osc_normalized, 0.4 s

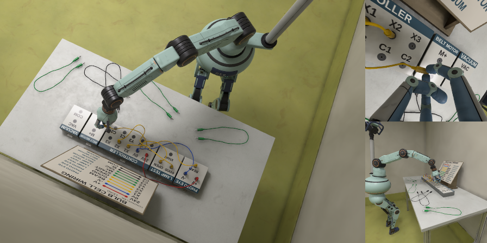R 467 -590 101, 22 -22 -95, -34 -93 14, 17, tips 0 28 100, 13 1 142, -7 4 142. Base. Camera 871 -331 1531, -31 8 -95, -9 99 11

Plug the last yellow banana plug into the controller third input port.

[0.003, -0.011, -0.052, -0.175, 0.343, 0.237, 0.97, 0.000, 0.000, 0.000, 0.000, 0.000, 0.000, 0.000, 0.000, 0.000, 0.000, 0.000, 0.000]
